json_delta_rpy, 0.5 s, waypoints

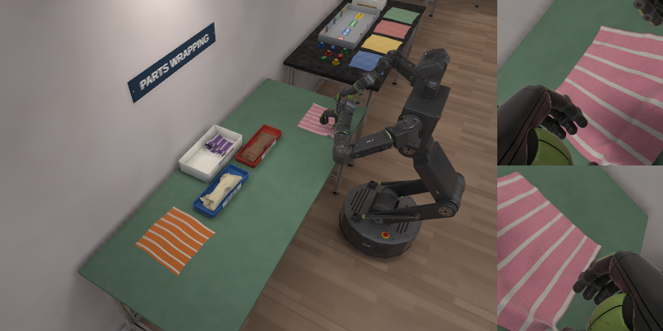R 442 -102 71, -2 0 -100, 99 17 -2, 42, tips 15 18 125, 21 75 125, 4 75 126, -13 75 121, -27 78 109. L 440 107 75, -2 0 -100, -93 38 2, 42, tips 15 -18 124, 21 -75 126, 4 -75 125, -13 -76 122, -28 -78 109. Base. Camera -4 1684 1407, 37 -58 -73, -85 -53 -1

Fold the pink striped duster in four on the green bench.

{"right": {"position": {"x": 58.8, "y": -7.1, "z": 7.0}, "rotation": {"roll": 0.1, "pitch": -1.2, "yaw": -1.9}, "thumb": {"thumb_x": 0.0, "thumb_y": 0.1, "thumb_z": 0.0}, "index": {"index_x": 0.0, "index_y": 0.1, "index_z": 0.0}, "middle": {"middle_x": 0.0, "middle_y": 0.1, "middle_z": 0.0}, "ring": {"ring_x": -0.7, "ring_y": -0.3, "ring_z": 0.0}, "little": {"little_x": -0.6, "little_y": -0.9, "little_z": -0.3}}, "left": {"position": {"x": 58.7, "y": 10.0, "z": 4.8}, "rotation": {"roll": 0.4, "pitch": -1.3, "yaw": 12.4}, "grip": 0.44, "thumb": {"thumb_x": -0.2, "thumb_y": 0.5, "thumb_z": 0.0}, "index": {"index_x": 0.0, "index_y": -0.2, "index_z": 0.0}, "middle": {"middle_x": 0.0, "middle_y": -0.1, "middle_z": 0.0}, "ring": {"ring_x": -0.3, "ring_y": -0.2, "ring_z": 0.0}, "little": {"little_x": 0.0, "little_y": -0.1, "little_z": 0.0}}, "base": {"forward": 0.1, "left": 0.1, "turn_left": 0.0}}
